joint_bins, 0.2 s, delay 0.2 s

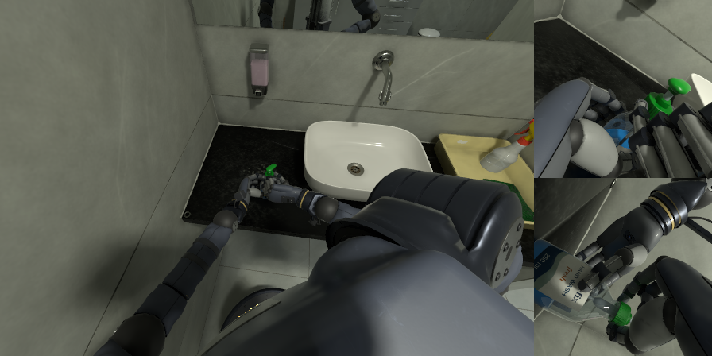R joints -35 34 -2 113 0 12 -61, 428 -301 885, 95 -29 -11, 29 96 -1, 14, tips 14 26 124, 15 65 125, 7 45 63, -10 43 56, -22 41 51. L joints 28 -7 -70 58 37 -4 64, 437 -299 832, -19 -91 -37, -98 21 -1, 38, tips 16 -18 125, 21 -71 126, 4 -72 125, -13 -72 121, -27 -71 109. Torso joints 763. Camera 107 -44 1464, 46 -35 -82, -61 -79 0

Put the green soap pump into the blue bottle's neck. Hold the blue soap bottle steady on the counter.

130 100 133 132 120 116 117 0 128 128 128 128 128 128 128 128 128 128 128 128 128 128 128 128 128 128 128 128 128 128 62 128 128 128 128 128 128 128 128 128 128 128 128 128 128 128 128
